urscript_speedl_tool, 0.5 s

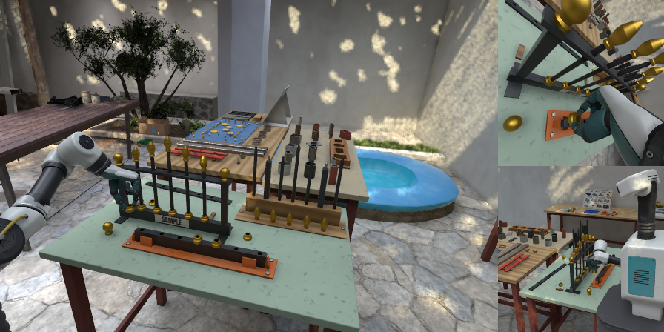R -353 456 780, 17 97 -19, 72 1 69, 8, tips 15 30 124, 16 60 126, 6 45 62, -10 43 56, -22 42 51. Base. Camera 585, 1 38 93, 100 -4 0

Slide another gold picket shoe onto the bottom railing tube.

speedl(in_tool([-0.119, 0.072, 0.092, 0.16, 0.00, 0.64]), a=5)
rq_move(255)
set_thumb([0.000, 0.000, 0.000])
set_index([0.000, 0.000, 0.000])
set_middle([0.000, 0.000, 0.000])
set_ring([0.000, 0.000, 0.000])
set_little([0.000, 0.000, 0.000])
set_base([0.000, 0.000, 0.000])
